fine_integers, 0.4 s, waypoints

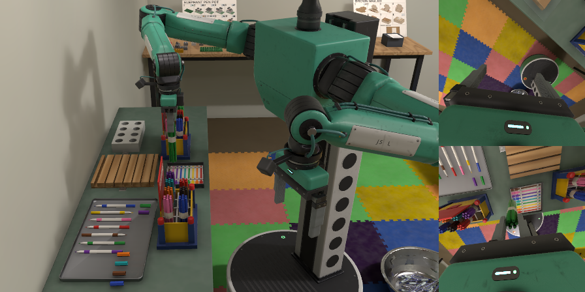R 470 -124 243, 0 -1 -100, -41 -91 1, 25. L 436 516 320, 0 0 -100, 0 -100 0, 110. Base. Camera 879 1067 850, -39 -79 -48, -90 44 0
47007,-12357,24305,30671,-6493,-33,2543,43644,51609,32045,31402,-16,-27,11000,0,0,0

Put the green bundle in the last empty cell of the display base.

49187,3713,24497,30735,-6492,25,42,43630,51610,32038,31390,-16,-28,11000,7,12,4
